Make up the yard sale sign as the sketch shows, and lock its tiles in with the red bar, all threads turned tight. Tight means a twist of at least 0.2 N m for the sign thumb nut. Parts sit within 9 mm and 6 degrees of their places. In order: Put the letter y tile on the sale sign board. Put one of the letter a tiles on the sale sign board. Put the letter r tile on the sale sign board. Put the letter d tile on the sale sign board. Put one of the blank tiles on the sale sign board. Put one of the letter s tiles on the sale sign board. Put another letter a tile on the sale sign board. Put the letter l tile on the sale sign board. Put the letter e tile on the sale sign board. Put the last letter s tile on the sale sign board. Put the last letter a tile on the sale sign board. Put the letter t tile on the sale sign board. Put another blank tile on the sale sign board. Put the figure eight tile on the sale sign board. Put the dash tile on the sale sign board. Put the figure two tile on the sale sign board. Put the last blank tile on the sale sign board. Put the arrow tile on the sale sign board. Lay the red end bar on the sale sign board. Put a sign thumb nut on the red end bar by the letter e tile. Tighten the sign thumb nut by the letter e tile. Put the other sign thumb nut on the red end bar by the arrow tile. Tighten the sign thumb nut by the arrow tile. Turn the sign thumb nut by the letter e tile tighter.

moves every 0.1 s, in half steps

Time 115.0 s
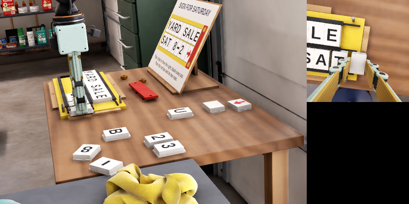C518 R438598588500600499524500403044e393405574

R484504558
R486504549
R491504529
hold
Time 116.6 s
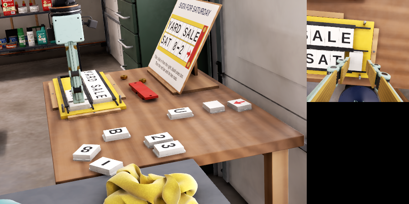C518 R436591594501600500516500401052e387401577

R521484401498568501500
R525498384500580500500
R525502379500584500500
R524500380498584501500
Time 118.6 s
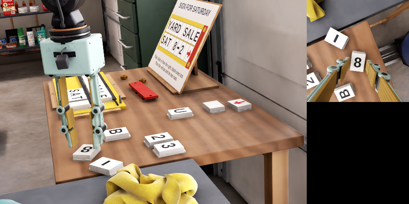C518 R452596512500600500404500529052e398407521

R500510500
R500522500
R500526500
R500518500
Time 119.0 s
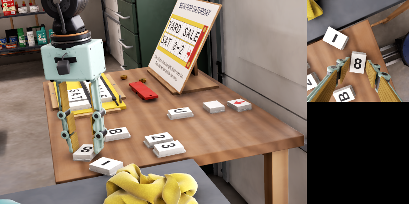C518 R452600512500600500404500529052e400409521

R500508500
hold
R500500500
hold
R500500500500500500482
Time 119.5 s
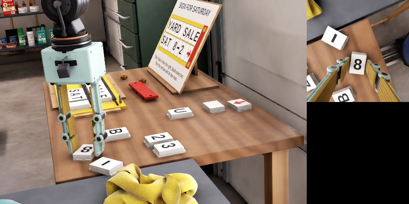C518 R452601512500600500404500529052e401410520

hold
hold
hold
hold
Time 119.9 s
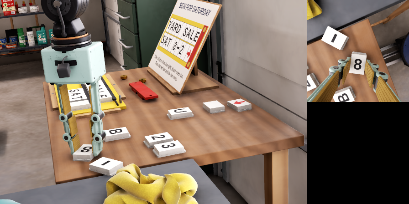C518 R452601512500600500404500529044e401410520

hold
R500498500
R500484500
R500466503500498500500
R495454522500484500500
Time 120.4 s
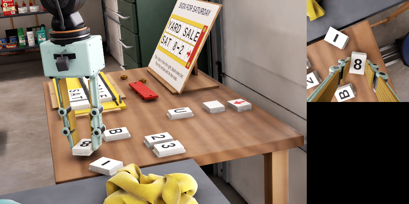C518 R452596513500600500404500527044e399408521

R492452543500464500500
R487458569498440501500
R483470588500424503500
R481484598500418503500
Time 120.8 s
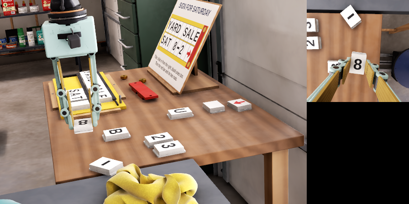C518 R449588529500600499402500479044e392400531

R482494596501416502500
R481500598504416502500
R481502598504416502500
R482500596504416502500
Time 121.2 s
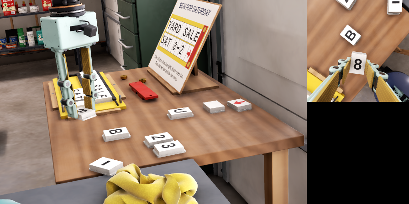C518 R446587550500600498434499425044e391399546

R482500596503416503500
R481502595503418503500
R481502595504418502500
R483502588504424502500
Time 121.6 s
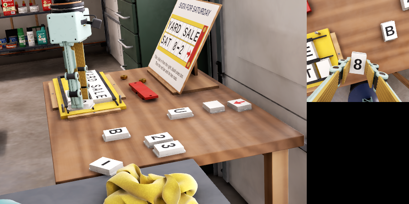C518 R442587570500600498491498400044e389398560

R485504578503432500500
R490518559503450500500
R493534538504470502500
R497540515504486502500
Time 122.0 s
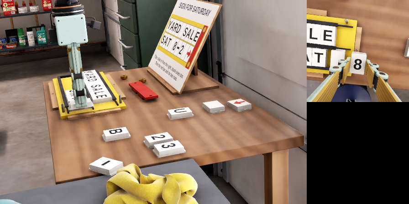C518 R440592582500600498524498403044e389401569

R500536503
R500520500
R500508500
R499498498
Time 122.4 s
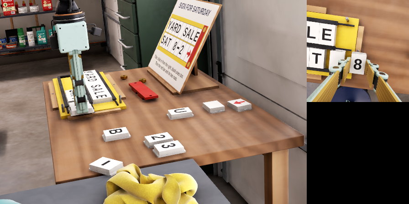C518 R440596582500600500525500403044e393404570

hold
hold
R500504500
R498508504
R495508515
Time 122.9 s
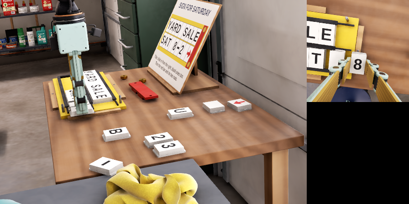C518 R440597582500600500524500403044e393404570

R491506529
R489504546
R486504557
R486502557
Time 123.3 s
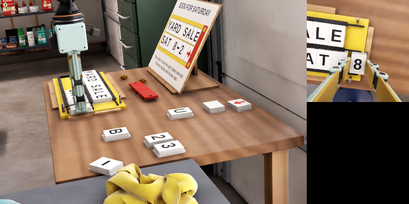C518 R437598591500600499524499403044e392405577

R486502549
R491502529
R498502510
hold
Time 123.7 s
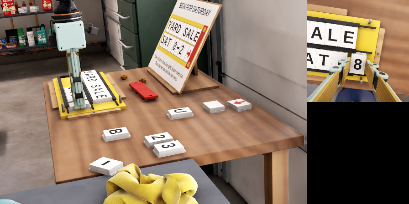C518 R436598598500600499525499403044e390405581

hold
R500502500500500500510
R500502500500500500508
hold
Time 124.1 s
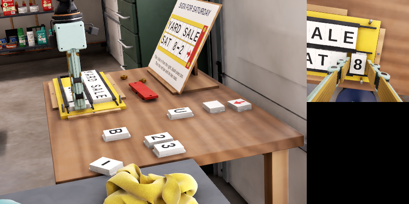C518 R436598598500600500525500403054e391406581

hold
R500496500
R500482500
R500466494
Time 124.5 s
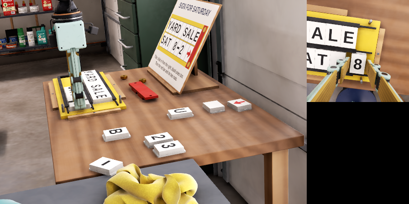C518 R436597598500600500524500403052e390405580

R508458475500506500500
R515462450500512500500
R525478418500520500500
R530492396500524500500
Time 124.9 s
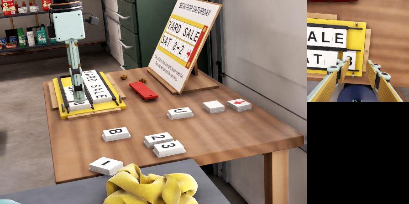C518 R439589587501600500516500401052e387399572

R533500385498528501500
R533502385498528501500
R533502385497528500500
R535500384497528500500
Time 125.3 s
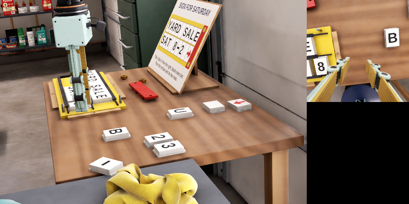C518 R445589563499600501495501400052e391400554

R536498385496528498500
R535500384496528498500
R533500385496528498500
R535502384494528500500
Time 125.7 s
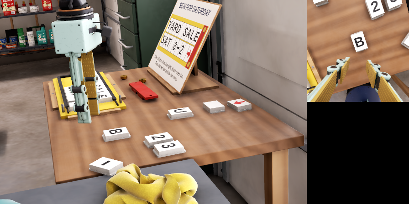C518 R453589538500600502474502403052e394402537

R533502385494526500500
R535502386496528498500
R535500384496528498500
R535500386494528500500
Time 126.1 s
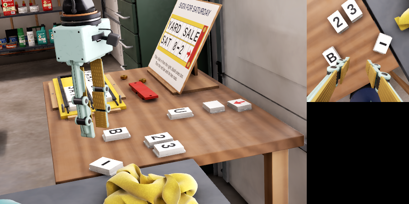C518 R460589513499600502455501411052e396405522

R533500393494526500500
R529504407496522498500
R521518432496516498500
R513532457496510498500
